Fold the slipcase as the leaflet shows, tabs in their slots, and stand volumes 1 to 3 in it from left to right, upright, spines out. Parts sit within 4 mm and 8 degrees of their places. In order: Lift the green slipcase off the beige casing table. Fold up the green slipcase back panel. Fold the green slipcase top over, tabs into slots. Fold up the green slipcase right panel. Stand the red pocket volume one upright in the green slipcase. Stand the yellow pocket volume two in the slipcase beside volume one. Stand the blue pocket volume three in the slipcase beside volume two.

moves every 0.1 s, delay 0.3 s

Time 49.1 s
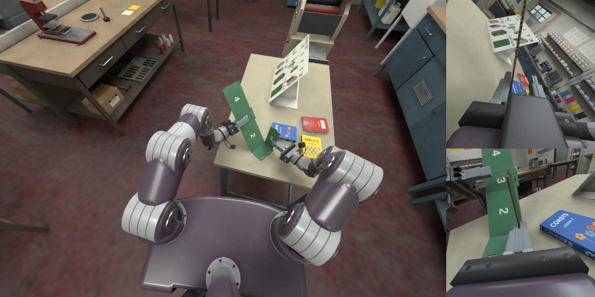C559 R569691374438517577578500563002e589619306 L531671396578500563546431444040e479605339

L504498489515500511500
L507494485517500513500
L511490482518500515500
L513489480519500515500
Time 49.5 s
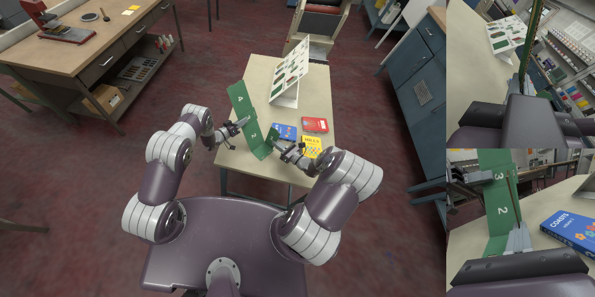C559 R570691374438516577578500563002e589619306 L532671394578500563551441437010e480605338

L514488478519500515500
L515489477519500515500
L515491476519501515500
L515493477518501515500
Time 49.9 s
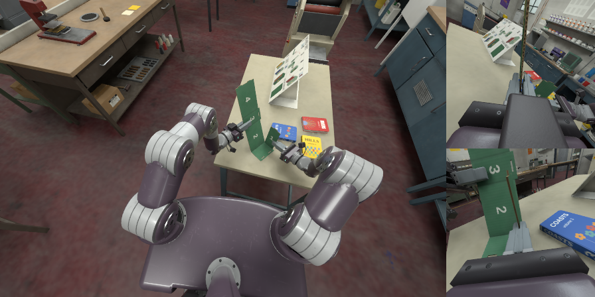C559 R570691374438517577578500563002e589619306 L536667387578500563561473425010e484600335

L514496478519500515500
L512498480519500515500
L510500483519500515500
L508501486519500515500
